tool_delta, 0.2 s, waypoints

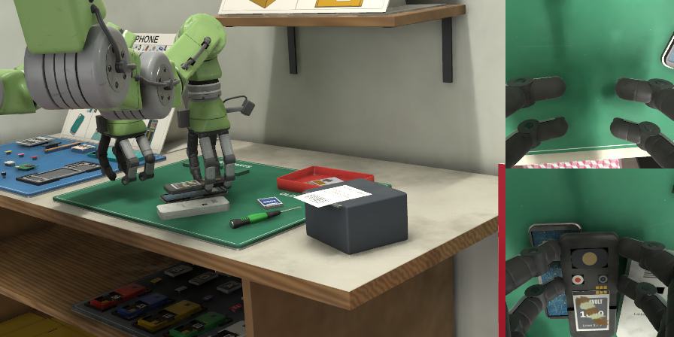R -101 381 1489, 1 100 1, 36 0 -93, 44, tips 18 -30 146, 18 30 146, -18 30 146, -18 -29 146. L -264 388 1543, 0 100 0, 62 0 -79, 35, tips 18 26 131, 18 -25 130, -18 -25 130, -18 25 131. Base. Camera 1245, -2 24 97, 100 7 0

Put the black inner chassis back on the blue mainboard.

R500483503500500500485t500512497i500480494m500480495r500521493 L500500500500500500501t500500500i500500500m500500500r500500500 B500500500
